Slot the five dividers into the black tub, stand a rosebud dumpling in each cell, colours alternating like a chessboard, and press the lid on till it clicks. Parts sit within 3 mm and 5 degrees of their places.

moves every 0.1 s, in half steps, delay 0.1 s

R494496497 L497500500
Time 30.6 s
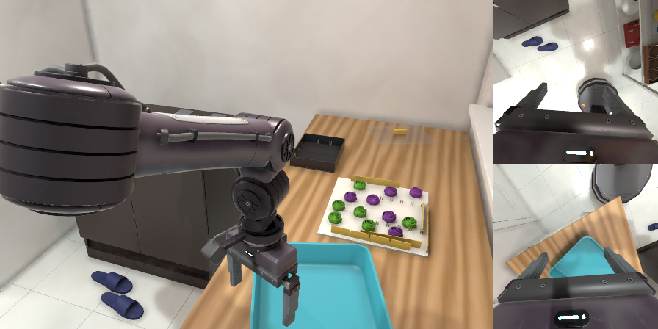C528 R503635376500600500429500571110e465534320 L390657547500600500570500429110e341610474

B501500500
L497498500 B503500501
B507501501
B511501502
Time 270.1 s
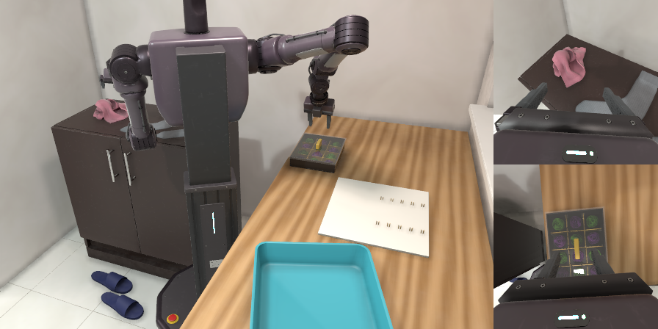C528 R569668635512594533593500464060e571563550 L352644696471566569596518523110e401659595

R496468490470500512500e526492547
R496474490476500509500
hold
R497498497
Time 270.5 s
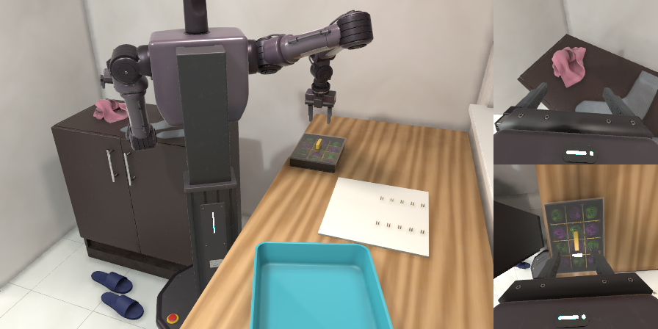C528 R568663635506598516593500464060e575561557 L353644696471566569596518523110e400659595

R497498497
hold
hold
hold
hold
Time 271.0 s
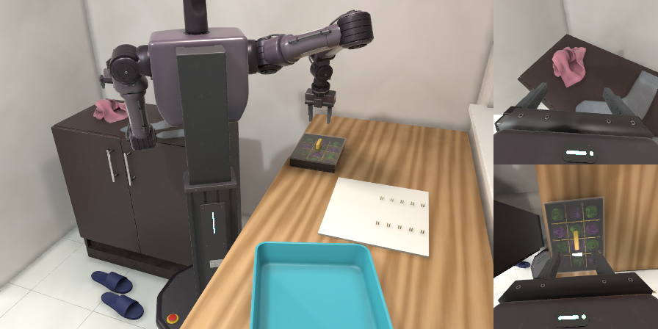C528 R568663634506598516593500464060e575561558 L352644696471566569596518523110e400659595

hold
hold
hold
hold
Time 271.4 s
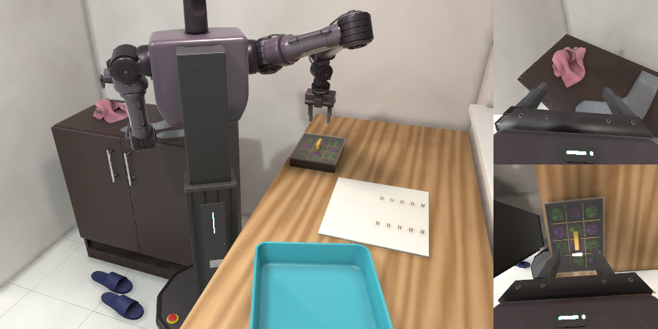C528 R568663634506598516593500464060e575561558 L352644696471566569596518523110e400659595

hold
hold
hold
hold
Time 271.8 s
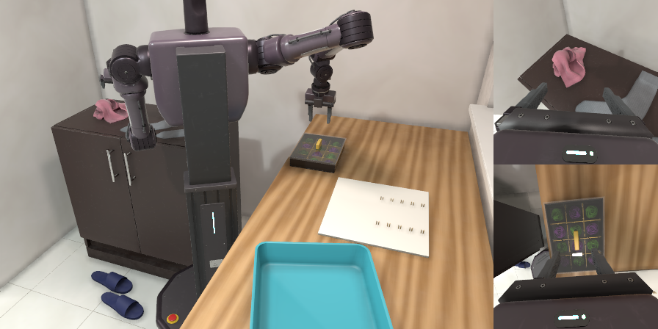C528 R568663634506598516593500464060e575561558 L352644696471566569596518523110e400659595

done
